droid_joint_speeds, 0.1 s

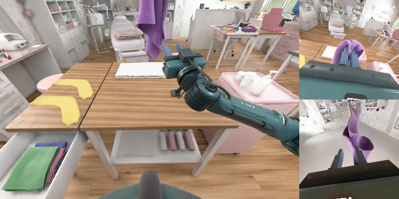R joints 63 37 -64 127 -20 -65 74, 537 -76 1155, 94 23 25, -23 97 -2, 36. L joints 138 6 -99 71 67 -70 -108, 592 -23 1371, 97 -2 -26, -1 -100 2, 7. Torso joints 343. Base. Head 0 40. Camera 114 0 1281, 77 0 -64, 0 -100 0

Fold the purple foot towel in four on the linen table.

[0.00, 0.00, 0.00, 0.00, 0.00, 0.00, 0.00, 0.67, 0.00, 0.00, 0.00, 0.00, 0.00, 0.00, 0.00, 0.94, 0.000, 0.000, 0.000, 0.00, 0.00, 0.00]
